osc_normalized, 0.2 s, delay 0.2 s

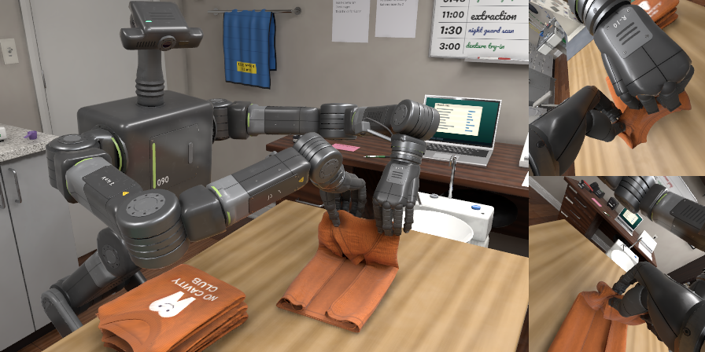R 478 93 113, 2 18 -98, -8 98 18, 3, tips 15 35 124, 20 52 126, 7 52 126, -13 50 123, -28 49 110. L 578 100 113, -7 18 -98, -7 98 18, 2, tips 15 -32 125, 21 -49 125, 3 -50 126, -12 -47 122, -28 -49 110. Base. Camera 882 -752 543, -54 77 -34, 82 57 -2

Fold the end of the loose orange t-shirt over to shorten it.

[0.008, -0.087, -0.046, 0.054, 0.005, 0.001, 1.00, 0.000, 0.000, 0.000, 0.000, 0.000, 0.000, 0.000, 0.000, 0.000, 0.000, 0.000, 0.000, 0.000, 0.000, 0.000, 0.004, -0.090, -0.043, 0.053, -0.004, -0.002, 1.00, 0.000, 0.000, 0.000, 0.000, 0.000, 0.000, 0.000, 0.000, 0.000, 0.000, 0.000, 0.000, 0.000, 0.000, 0.000, 0.000, 0.000, 0.000]
